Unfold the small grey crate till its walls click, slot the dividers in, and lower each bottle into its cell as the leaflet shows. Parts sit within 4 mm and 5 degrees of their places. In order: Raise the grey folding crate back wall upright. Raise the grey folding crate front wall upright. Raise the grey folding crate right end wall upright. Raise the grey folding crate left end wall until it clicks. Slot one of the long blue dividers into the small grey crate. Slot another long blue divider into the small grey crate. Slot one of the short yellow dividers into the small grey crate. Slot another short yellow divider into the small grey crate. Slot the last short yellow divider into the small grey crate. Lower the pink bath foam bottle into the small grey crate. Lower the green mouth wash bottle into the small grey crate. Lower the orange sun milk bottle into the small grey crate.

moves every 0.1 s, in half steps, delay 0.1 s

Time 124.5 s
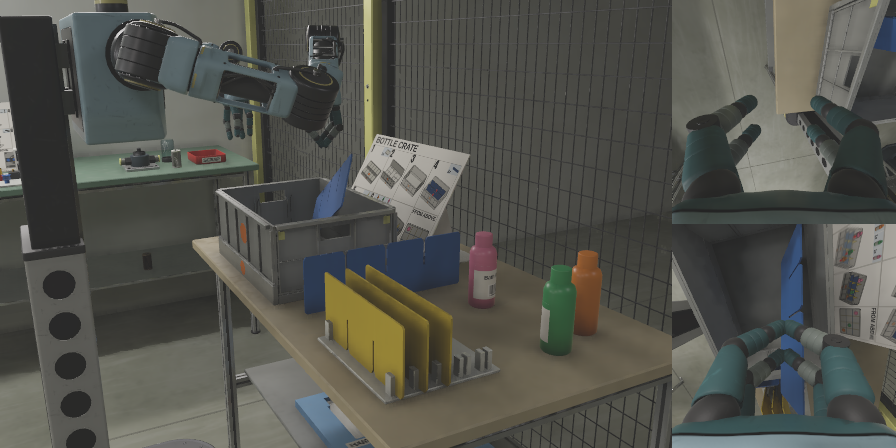C516 R489557627494599514595501532000t519497629i519506630m481505630r481496629e485526547 L431564714509597480542478412055t519535631i519465631m481465631r481536631e353507701

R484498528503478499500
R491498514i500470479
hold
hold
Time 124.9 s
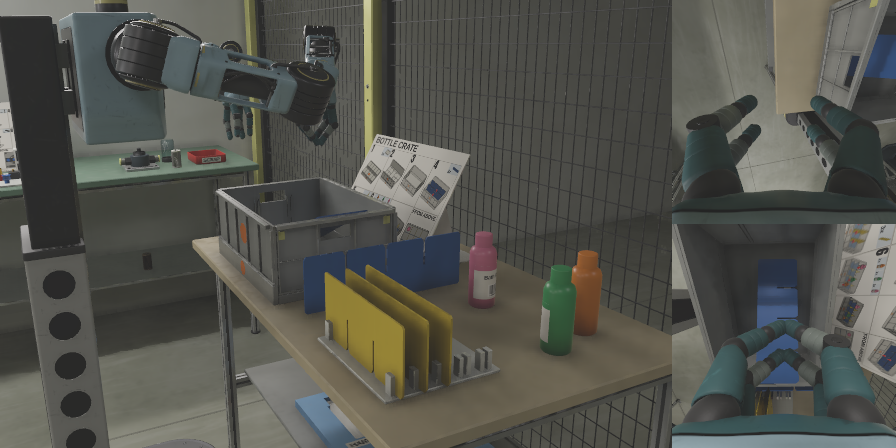C516 R486557632493599514590500543000t519497629i519506630m481505630r481496629e484525551 L431564714509597480542478412055t519535631i519465631m481465631r481536631e353507701

hold
R499500497t500513493i500478487m500479487r500520488
Rt500489505i500500501m500502502r500498502
Rt500447505i500547505m500548505r500451505
Rt500423492i500575493m500576493r500424493
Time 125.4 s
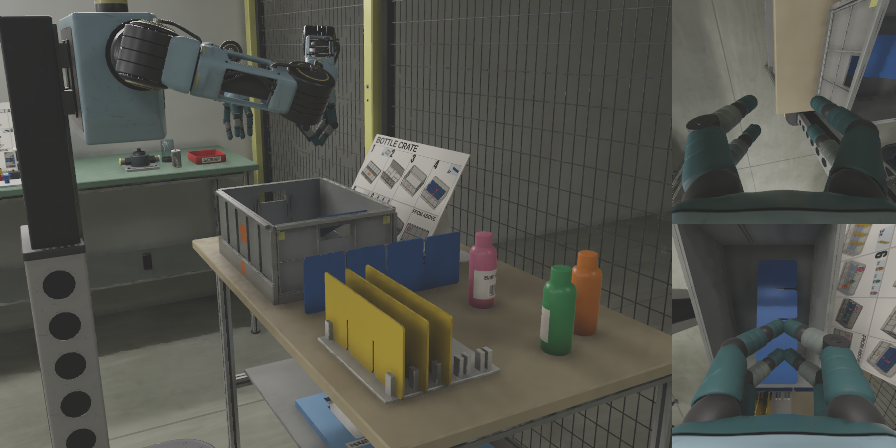C516 R487557632493599514590500543019t519479636i519514634m481515634r481485634e484525551 L431564714509597480542478412055t519535631i519465631m481465631r481536631e353507701

Rt500432482i500572485m500572485r500428485
Ri500546481m500545481r500455482
Rt500481486i500527482m500526482r500473482
hold
